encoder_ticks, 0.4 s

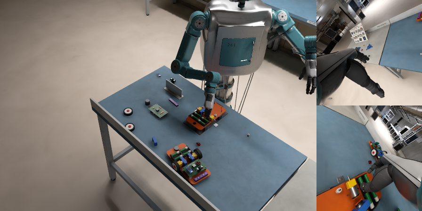R joints 15 23 -31 116 -4 -91 53, 438 -205 94, 0 0 -100, 94 -34 0, 23, tips 15 20 124, 15 73 125, 6 43 74. L joints 45 38 -15 122 41 -110 32, 467 279 327, 0 0 -100, -100 0 0, 96, tips 15 12 123, 21 -106 124, 4 -106 125. Torso joints 430. Base. Camera 1694 -547 1389, -72 3 -69, 4 100 0
2214,2307,1698,3365,2003,1013,2653,23,15,20,124,15,73,125,6,43,74,2555,2486,1876,3436,2518,795,2416,96,15,12,123,21,-106,124,4,-106,125,430,0,0,2048

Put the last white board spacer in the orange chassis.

2285,2268,1628,3276,2055,1116,2545,5,15,27,124,15,66,125,6,43,75,2555,2486,1877,3436,2518,795,2416,96,15,12,123,21,-106,124,4,-106,125,430,0,0,2048
